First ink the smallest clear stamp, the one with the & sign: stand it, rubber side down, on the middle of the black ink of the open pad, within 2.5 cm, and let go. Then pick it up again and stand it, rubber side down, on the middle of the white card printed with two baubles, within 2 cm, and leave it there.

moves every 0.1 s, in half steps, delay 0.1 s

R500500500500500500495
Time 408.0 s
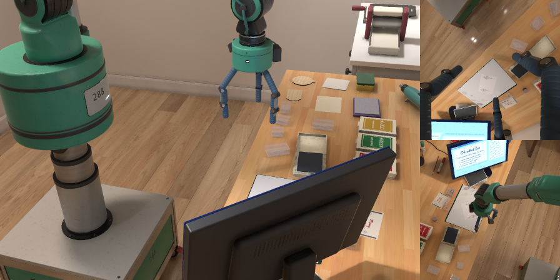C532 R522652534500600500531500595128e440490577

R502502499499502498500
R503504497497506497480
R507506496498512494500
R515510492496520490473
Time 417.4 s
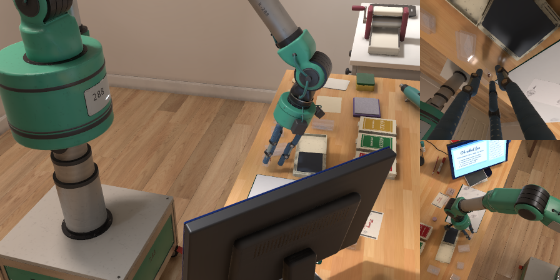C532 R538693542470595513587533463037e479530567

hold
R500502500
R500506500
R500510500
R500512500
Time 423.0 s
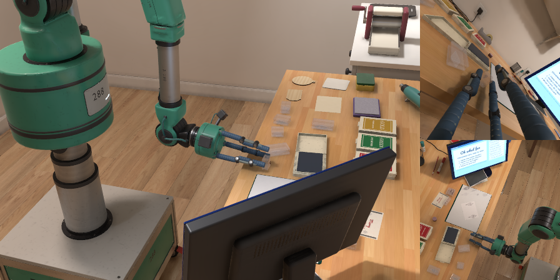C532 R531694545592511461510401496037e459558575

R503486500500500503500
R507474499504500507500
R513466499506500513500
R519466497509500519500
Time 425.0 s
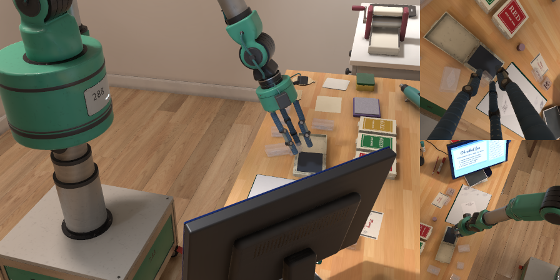C532 R557683542537592486586460468037e461510578

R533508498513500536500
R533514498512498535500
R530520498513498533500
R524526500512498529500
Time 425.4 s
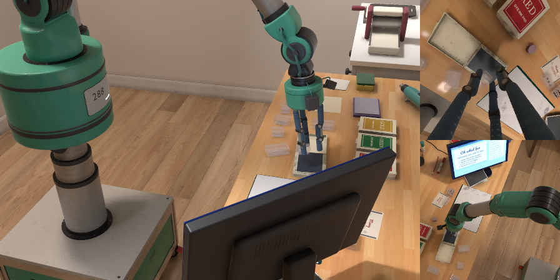C532 R564685542511599495593488466037e473519575

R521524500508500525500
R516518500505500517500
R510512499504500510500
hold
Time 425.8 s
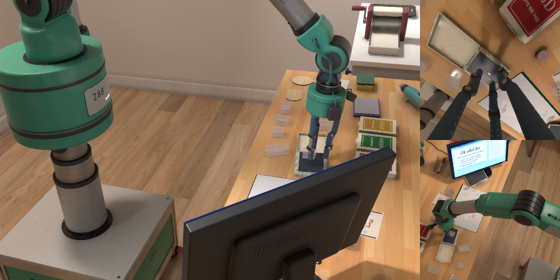C532 R569690542492600502594508466037e484532572

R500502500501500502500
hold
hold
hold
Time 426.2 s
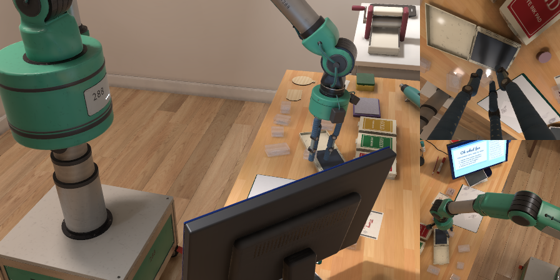C532 R569691542490599504594511467037e485535572

R508498501
R521500503
R538500507
R550500509
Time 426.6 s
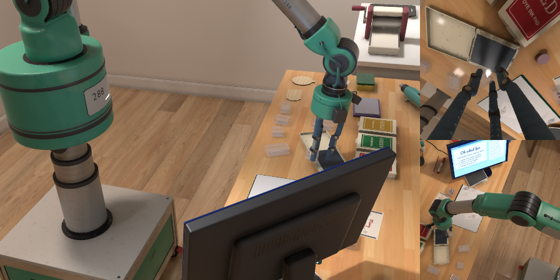C532 R571691542490599504594511467037e486536572

R553502509
R548506509
R532510506
R517512504
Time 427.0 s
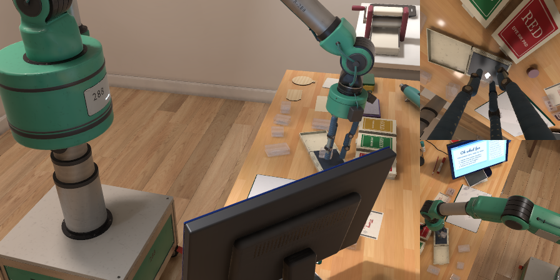C532 R582692544489599504594511467037e491543573

R506510500
R500508500499500498519
R500504500
hold
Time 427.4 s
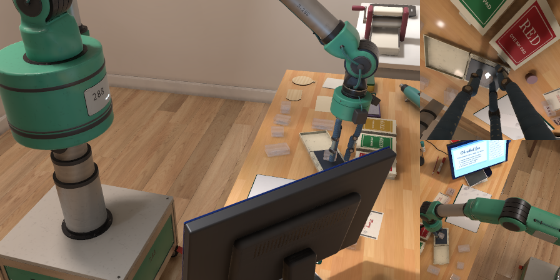C532 R584694544490599503594511467037e493546573

hold
hold
hold
hold
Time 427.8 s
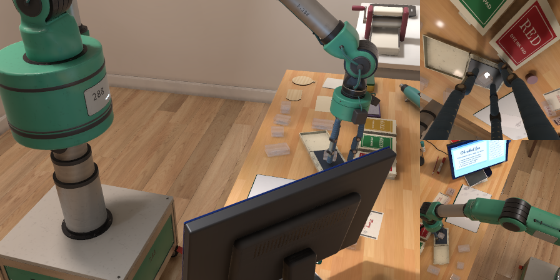C532 R584694544490599503594510467056e493546574

hold
R498494501500498497500
R496486501500498494505
R494472502496498490500
R493466504495496488506
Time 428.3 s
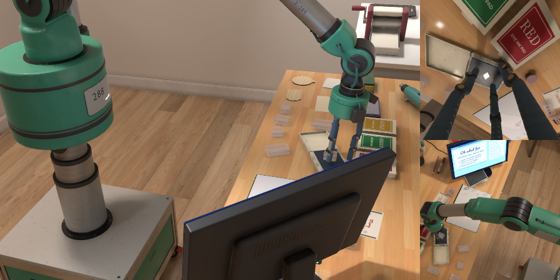C532 R584692544493600503594507467056e491544574

R493470504496496490500
R496480501498498494500
R497492500500498497500
R498496501
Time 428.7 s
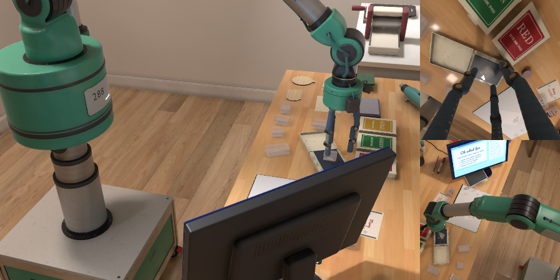C532 R583687545500600500595500470062e487535575

R499500498500500500500
hold
hold
R500504500
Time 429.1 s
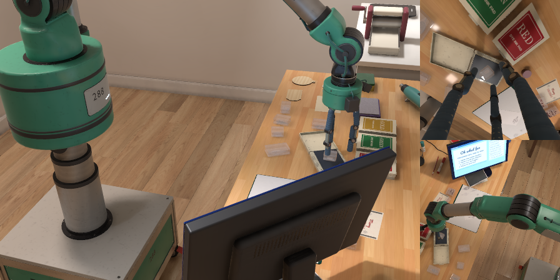C532 R583687545500600500595500470062e487534575

R500508500500500500495
R498514501
R498520501500500500491
R498524501
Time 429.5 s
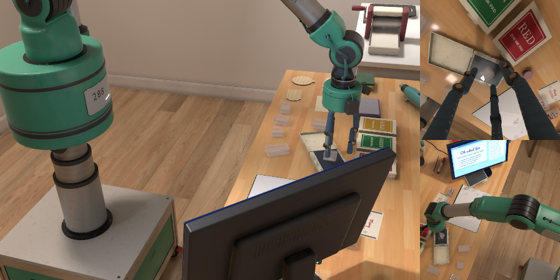C532 R583689545500600500595500470057e487535575

R500522500
R500514500
R500508500
R500504500
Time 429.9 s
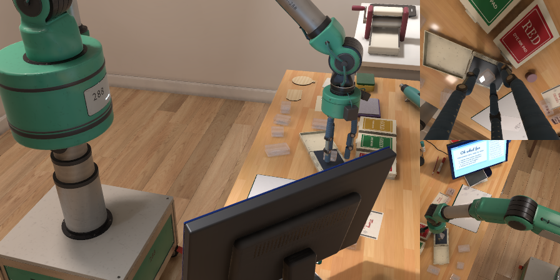C532 R582693545500600500595500470053e488538575

hold
R500500500500500500481
R500500500
hold
hold
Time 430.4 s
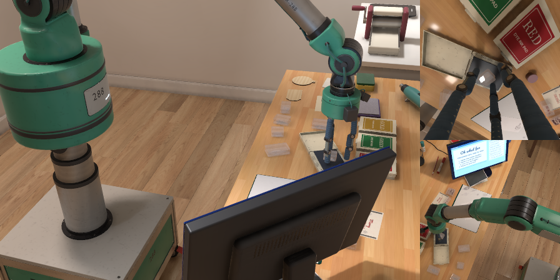C532 R582694545500600500595500470052e488539575

hold
hold
hold
R500498500500500500507
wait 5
R500494500
R499486498
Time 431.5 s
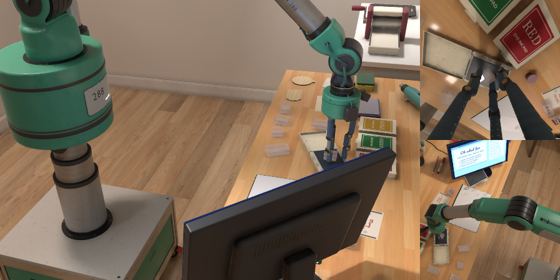C532 R583694545500600500595500470037e488539575

R493476492500502500500
R487472485
R474472470500504500500
R460478455500508500500
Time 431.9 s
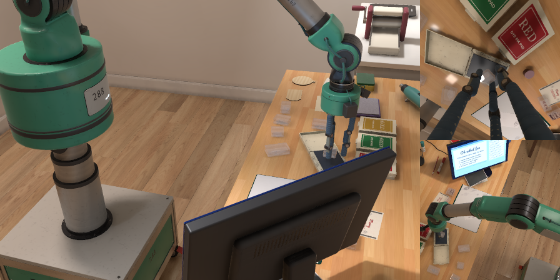C532 R581689544500600500595500469037e486535574

R449488439500510500500
R439496428501512502500
R434502422500514503500
R433500421498514501500
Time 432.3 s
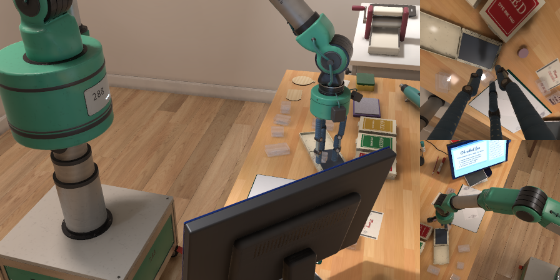C532 R571687531501600501593500462037e480530568

R436500421498512501500
R433500421498514501500
R433504421498514501500
R436502424498514501500
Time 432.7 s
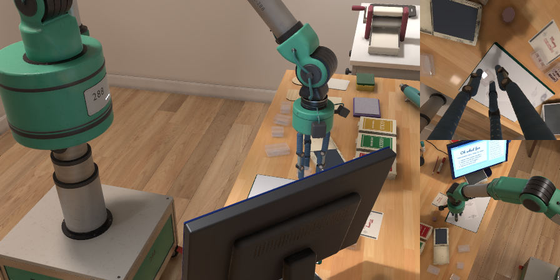C532 R556687514500600501588500453037e473527558

R443508433498512501500
R453516443500510500500
R467524460498508501500
R478524474
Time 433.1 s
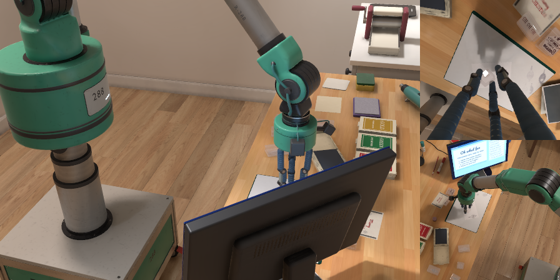C532 R544689499500600501583500445037e467526549

R491522489
R497514497
R500508500
hold
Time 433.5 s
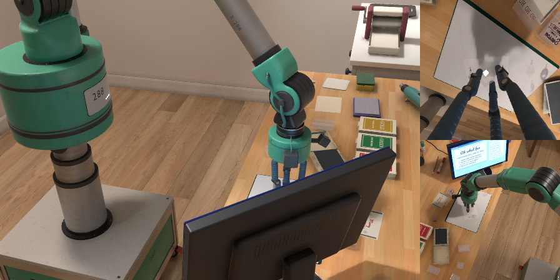C532 R541694495500600500582500443037e467529547

hold
hold
R500502500
hold
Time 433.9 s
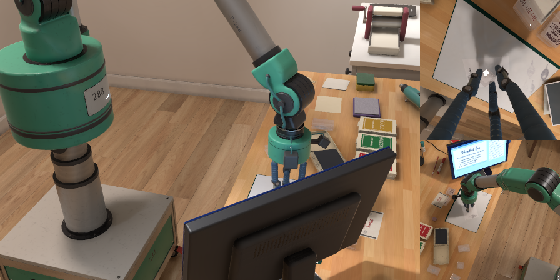C532 R541694495500600500583500443037e467529547

R500506500
R498508501
R498510501
R500508500
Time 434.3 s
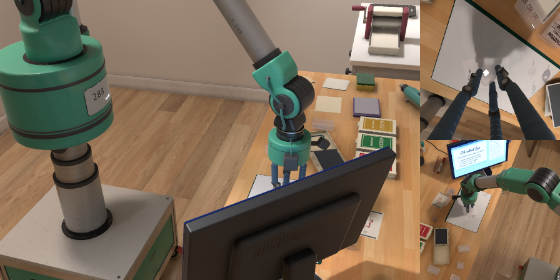C532 R541696495500600500583500443037e468530546

R500506500
R500504500502500499521
hold
R500500500500502500500
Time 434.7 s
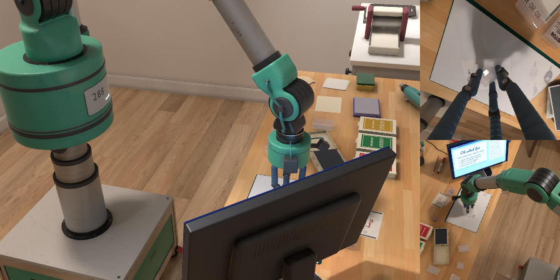C532 R541697495500600500583500444037e468531546

hold
hold
hold
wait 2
R500492500
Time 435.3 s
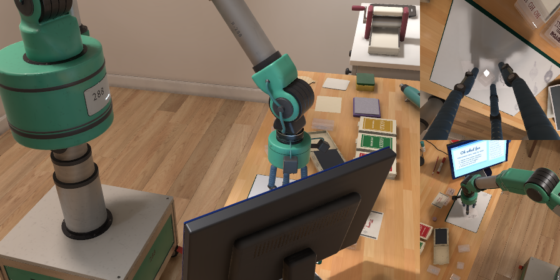C532 R541697495500600500582500443058e468532546

R500484500500500500505
R500474500
R498464501500500500512
R495448504
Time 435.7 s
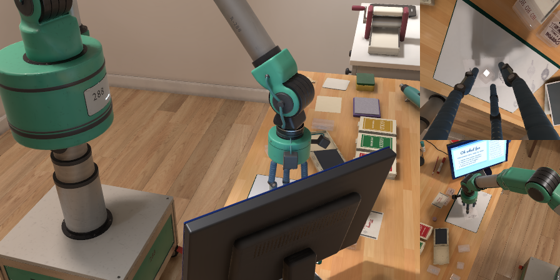C532 R541693495500600500582500443059e467529546

R490434506500500500515
R482428513
R475426517501500502507
R472430519
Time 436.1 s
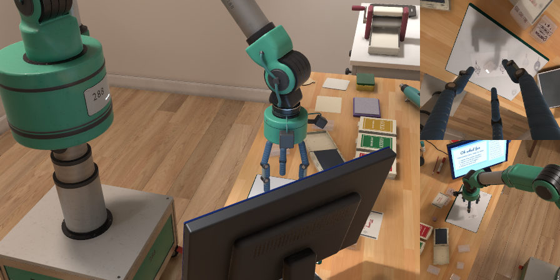C532 R538679498500600500582499443082e462519550

R475442517
R482460513
R487474509
hold
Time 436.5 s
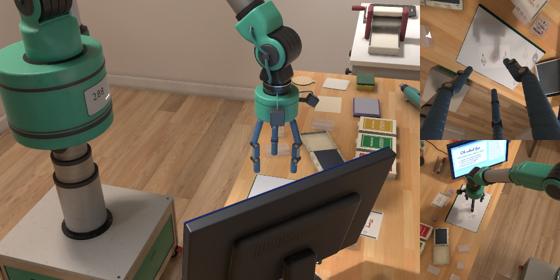C532 R533668501500600500582500443086e456509554

R498496501500500500503
hold
hold
hold
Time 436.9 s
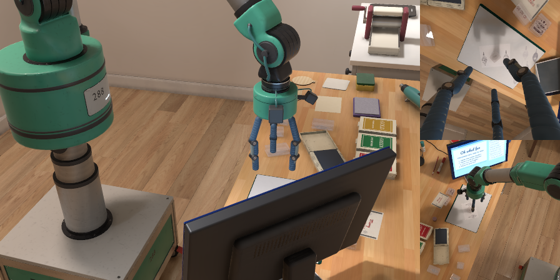C532 R533667501500600500582500443086e455507555

hold
hold
hold
hold
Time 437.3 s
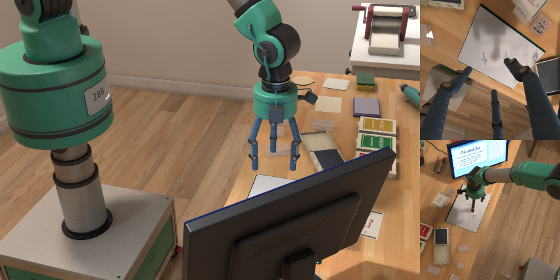C532 R533667501500600500582500443089e455507555

hold
hold
hold
hold
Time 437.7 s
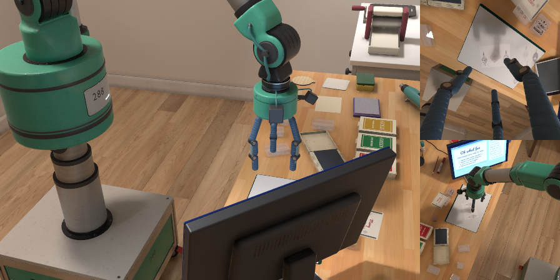C532 R533667501500600500582500443089e455507555

done
